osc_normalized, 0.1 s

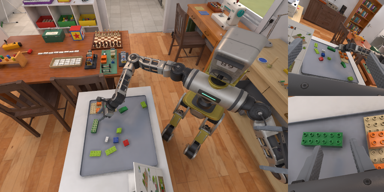R 494 -507 74, 54 -43 -72, -62 -78 0, 47. L 329 213 431, 49 -87 -7, -81 -49 32, 110. Base. Camera 676 -11 869, -49 -36 -79, -61 79 2

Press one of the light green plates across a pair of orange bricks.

[0.072, 0.136, 0.005, 0.007, 0.009, 0.048, 0.14, 0.000, 0.000, 0.000, 0.000, 0.000, 0.000, -1.00, 0.000, 0.000, 0.000]
